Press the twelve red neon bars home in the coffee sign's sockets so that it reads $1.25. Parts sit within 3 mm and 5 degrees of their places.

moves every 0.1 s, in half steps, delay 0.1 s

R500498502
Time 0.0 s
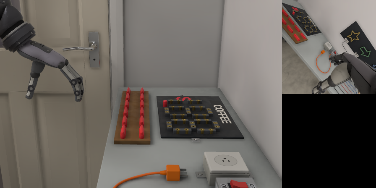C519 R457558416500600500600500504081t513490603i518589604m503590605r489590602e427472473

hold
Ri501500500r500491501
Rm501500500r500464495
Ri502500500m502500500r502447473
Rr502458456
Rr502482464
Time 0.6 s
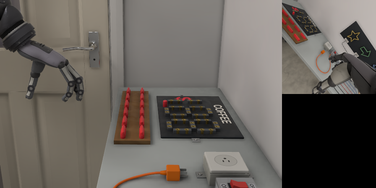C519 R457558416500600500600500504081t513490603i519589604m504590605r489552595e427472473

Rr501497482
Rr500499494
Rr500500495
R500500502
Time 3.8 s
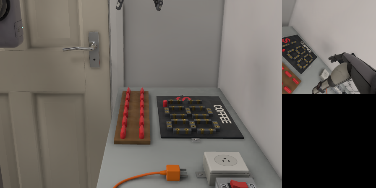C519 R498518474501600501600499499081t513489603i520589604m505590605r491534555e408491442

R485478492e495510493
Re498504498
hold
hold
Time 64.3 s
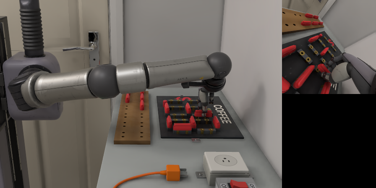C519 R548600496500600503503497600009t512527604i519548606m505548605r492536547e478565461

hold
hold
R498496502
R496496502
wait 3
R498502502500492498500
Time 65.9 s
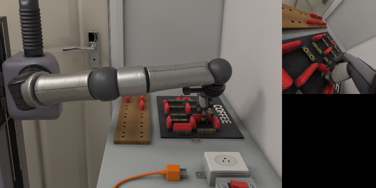C519 R548603496501600504496496600008t512527604i519548605m507548605r492536547e479567461

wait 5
R496494502
hold
hold
R496496502t502521492i498490496m498490496
Rt500507498i500496499m499497499
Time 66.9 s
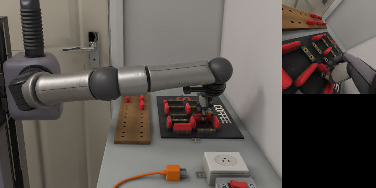C519 R548603496501600504496496600009t513527604i519548605m507548606r492536547e479566461

Rt500499500i500501500m500501500
R498490502t500498500i500502500m500502500
R498470502t500497500i500503500m501503500
R496450504500502500500t500497499i500504499m501504499
R476452516498518500500t500495500i500507500m500508499r500499504
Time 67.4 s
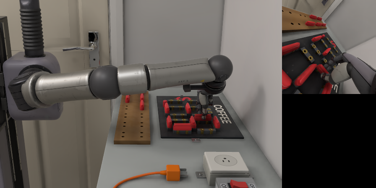C519 R548600496501600504496496600015t512524604i520551606m507551606r492536547e479566461

R455464530498536500500t500497500i500506500m499507500
R431480541498556500500m498504500r500499505
R416490550500570502500r500499505e411470406
R412496553500580502500e411470423
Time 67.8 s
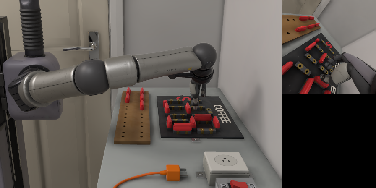C519 R540595500502600502519498598025t512521604i520558605m506558605r492534552e471560453

R414498555502584502500
R416498556502586502500r500500501
R418500554502586502500
R418500552502586502500e447428511
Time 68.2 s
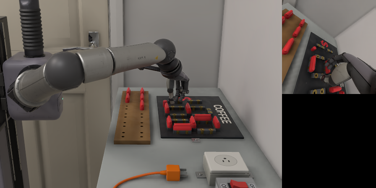C519 R526594509502600501564499577025t512520604i520558605m506558605r492534555e457553442

R420500552502588502500e457418532
R416500554500588502500e464410553
R414502555500588502500e479418566
R420512550500578502500e493434568
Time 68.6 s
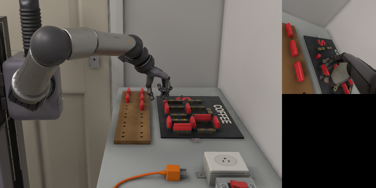C519 R512595518501600500593500536025t512520604i520558605m506558605r492534555e449539446

R433524541500564500500e503450567
R457528528500544500500
R476522516
R491512507
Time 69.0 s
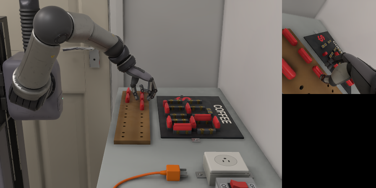C519 R502598524501600499600499502025t512520604i520558605m506558605r492534555e448529458

hold
R500502502
hold
hold
hold
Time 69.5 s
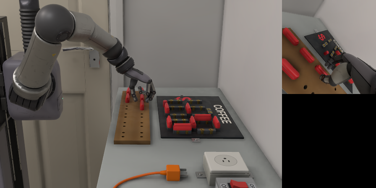C519 R501600524500600500600500500025t512520604i520558605m506558605r492534555e449529459

hold
hold
R502500502
R502502502
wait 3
R500516500t500504500i500495500m500496500
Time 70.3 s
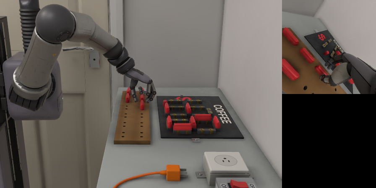C519 R501600524500600500600500500025t512520604i520558605m506558605r492534555e449529460

R502530498
R502530498t500504500i500495500m500495500
Rt500503500i500494500m500495500
Rt500503500i500494500m500495500
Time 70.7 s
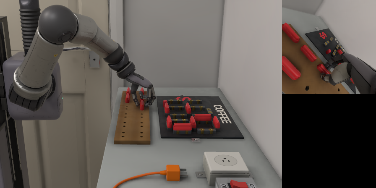C519 R502604524500600500600500500016t512524604i520553606m506553605r492534555e450529460

Rt500503500i500494499m500495500
Rt500499500i500499499m500495500
Rt501504499i500497499m499499499
Rt501512496i499494498m499497497r500500499
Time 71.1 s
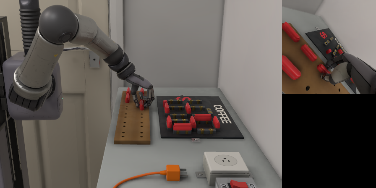C519 R502604524500600500600500500012t512524605i520549605m506548606r492534555e451529460

R498498502t502519493i498491497m499494496r500500497
R500484502t502520493i498490496m500492496
R502466500t502518494
R516444498r500500498
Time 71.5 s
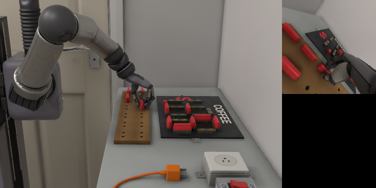C519 R502603524500600500600500500009t512527604i520548605m505549604r492534552e450529460

R535434496r500500498
R571446491r500500498e513512493
R602468484500500498500e534520501
R623488480r500500498e549526509
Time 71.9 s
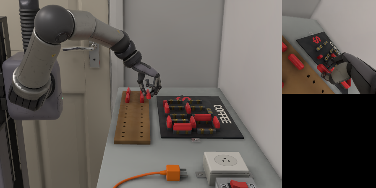C519 R509593523500600500600500500009t512527604i520548605m506549604r492534550e449529459

R631496479500498496500
R631498479
R631500479t503518494r500501499
R631500479e561538530
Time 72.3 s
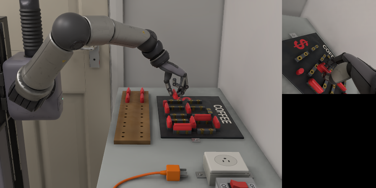C519 R532592519501600500600499501009t512527604i520548605m506549604r492534549e458533461

R627502479500498496500e563544533
R610512483r500501499e557544530
R586524487
R551534493
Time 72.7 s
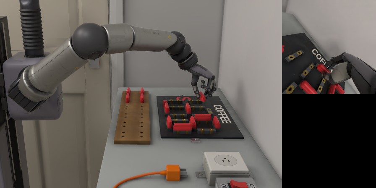C519 R552594515502600500600498501009t512527604i520548605m506549604r492535547e468540467

R522536498
R506526501
R500514502
hold
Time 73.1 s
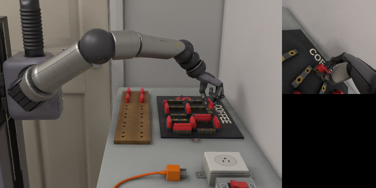C519 R557599514503600500600497502009t512527604i520548605m506549604r492536547e472544469

hold
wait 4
R496496502
hold
hold
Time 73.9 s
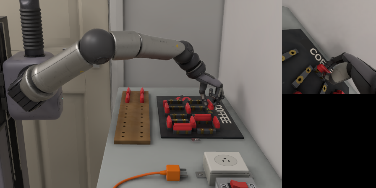C519 R557600515503600500600497502009t512527604i520548605m506549604r492536547e472544469

hold
hold
R500502502500508500500t504524490i497487495m499489495
R500508500500516500500t504525489i497486494
R500526502500516500500t505527488i496485494m498487494
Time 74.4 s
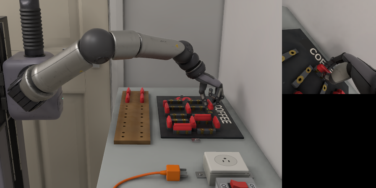C519 R557600514503600501600497499008t512527604i521548605m506549605r492536547e472544469

R500540502
R500536502
hold
R500514498500500504500
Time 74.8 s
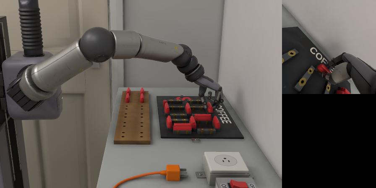C519 R557603515504600501600496494008t511528604i517548605m504549605r492536547e473544471

R498496498
R498494498
hold
R498496500
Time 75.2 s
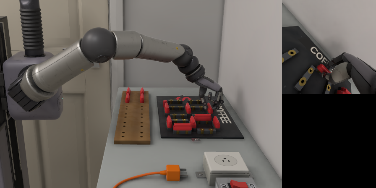C519 R557603515502600501600498494008t512527604i517548605m504549605r492536547e473544471

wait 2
Rt502514495i500492497m500493497
R498498500t500501500i500500501m500499500
R498496500t500499500i500502500m500501500
R498492500t500498500i499503500m500503500e500504496
R498472502t500497499i499504499m500504499e496498496
R494452503t500494500i500508500m500507500r500499502e492490497
R470450517t501496500i502507500r500499504e480476496
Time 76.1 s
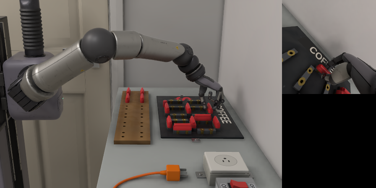C519 R557602514502600501600498494015t511524604i516551606m504552605r492536547e473544471

R441462530500498500500r500499505e471466491
R407480547i502501500m501501500r500499505e461458490
R386490557500496500500i502500500r500499504e455456491
R375496563498496502500e454456497
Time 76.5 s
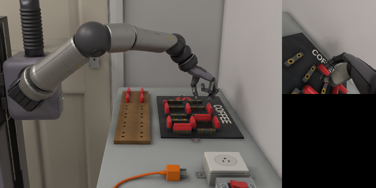C519 R549595518502600501600498494025t512520604i518558606m505558605r492534552e468539470

R371498565r500500502e455458503
R371498565500496504500e459460508
R371500563500496504500e460462514
R373500563500494504500e462462520
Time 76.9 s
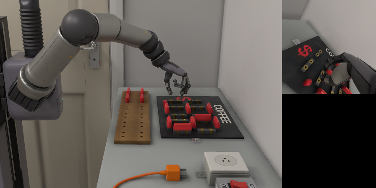C519 R528595529502600500600498496025t512520604i520558606m505558605r492534555e461531470

R377504560e465466527
R398516552e475474528
R424528538500498502500e487484527
R458528522e498492520
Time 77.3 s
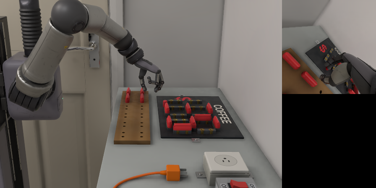C519 R507595539501600500600499499025t512520604i520558606m505558605r492534556e454525474

R481520510e503496510
Re504500504
hold
hold
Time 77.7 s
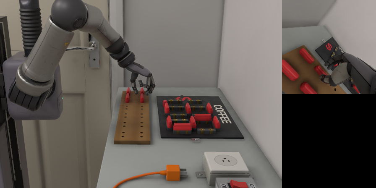C519 R501599542500600500600500499025t512520604i520558606m505558605r492534556e454524477

hold
R500500502
hold
R500510500t500504501i500493500m500495500
R500526498
R500532498t500504500i500493499m500495500
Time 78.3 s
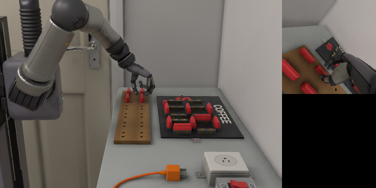C519 R501600542500600500600500499020t512522605i520554606m505555605r492534556e454524477

Rt500506500i500493500m500495500
R500510500t500506500i500494500m500495500
Rt500501500i500499500m500495500
Rt500503499i499497498m500499499
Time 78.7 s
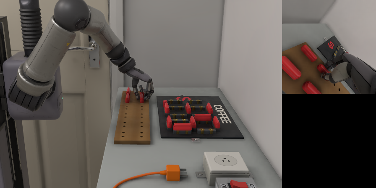C519 R502604542500600500600500500011t512526605i521549607m505550606r492534556e456525478

Rt501510497i498492498m500496498r500500499
Rt502518494i498489496m499493496r500500497
Rt502522492i498487496m499491496
R500492502i497487495
